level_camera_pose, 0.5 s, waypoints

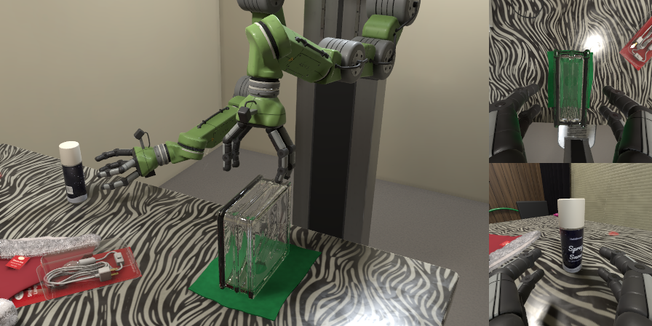R -391 646 1314, -94 17 -29, -29 0 96, 88, tips 18 -52 147, 18 52 146, -18 52 146, -18 -52 146. L 22 469 964, -8 99 -15, -88 0 47, 98, tips 18 57 147, 18 -57 147, -18 -57 147, -18 57 147. Camera 1471, 0 43 90, 100 1 0
R402662579406517471471500596088t500500500i500500500m500500500r500500500 L505617491492599485412500547098t500500500i500500500m500500500r500500500

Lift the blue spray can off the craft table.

R398662578406517471471500596076t500509500i500495500m500495500r500505500 L505617491491599485412499547098i500499500m500499500
